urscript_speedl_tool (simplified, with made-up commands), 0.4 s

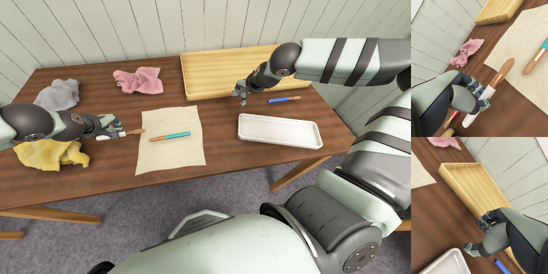R 138 429 456, -1 100 0, -19 0 98, 43, tips 13 12 104, 18 67 105, 3 67 105, -11 67 102. L -311 448 303, 0 100 0, 9 0 -100, 12, tips 13 -26 105, 17 -51 105, 4 -50 105, -10 -48 102. Base. Head -18 57. Camera 522, 0 84 54, 100 0 0

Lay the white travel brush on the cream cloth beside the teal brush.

right: speedl(in_tool([-0.195, 0.036, 0.001, 0.00, 0.00, 0.02]), a=5)
right: rq_move(118)
right: set_thumb([0.000, 0.000, 0.000])
right: set_index([0.000, 0.000, 0.000])
right: set_middle([0.000, 0.000, 0.000])
right: set_ring([0.000, 0.000, 0.000])
left: speedl(in_tool([0.124, 0.017, -0.001, 0.00, 0.00, 0.09]), a=5)
left: rq_move(255)
left: set_thumb([0.000, 0.000, 0.000])
left: set_index([0.000, 0.000, 0.000])
left: set_middle([0.000, 0.000, 0.000])
left: set_ring([0.000, 0.000, 0.000])
set_base([0.000, 0.000, 0.000])
set_head([0.00, 0.00])
